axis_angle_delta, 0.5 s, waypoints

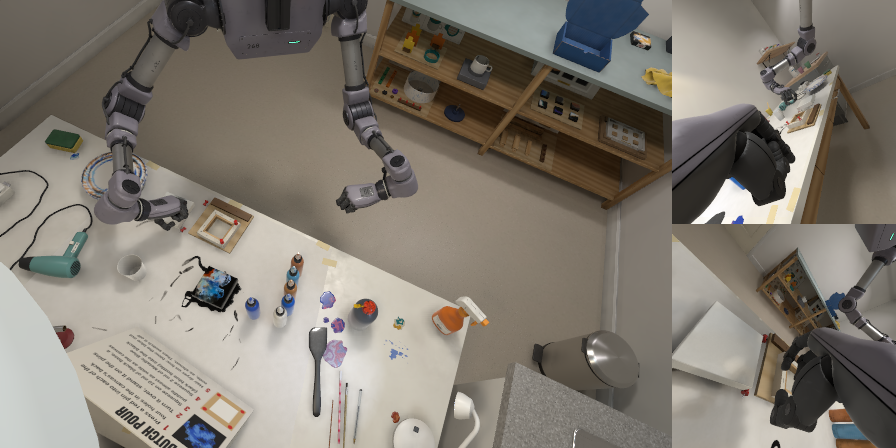R 389 -394 827, 24 25 -94, -54 84 8, 15, tips 15 26 108, 23 68 110, 5 44 74, -11 40 66, -27 38 60. L 492 116 888, -6 -42 -91, 13 90 -42, 0, tips 21 -44 80, 20 -47 124, 5 -44 74, -11 -40 66, -27 -38 60. Base. Camera 1013 -234 1914, -39 27 -88, 32 94 14

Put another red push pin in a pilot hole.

right position: 0.1 0.3 -7.5; rotation: -0.52 0.02 0.86 0.6; thumb: 0.0 0.0 0.0; index: 0.0 0.0 0.0; middle: 0.0 0.0 -0.1; ring: 0.0 -0.1 0.0; little: 0.0 0.0 0.0
left position: 0.0 0.0 0.0; thumb: 0.0 0.0 0.0; index: 0.0 0.1 0.0; middle: 0.0 0.0 0.0; ring: 0.0 0.0 0.0; little: 0.0 0.0 0.0
base: 0.0 0.0 0.0
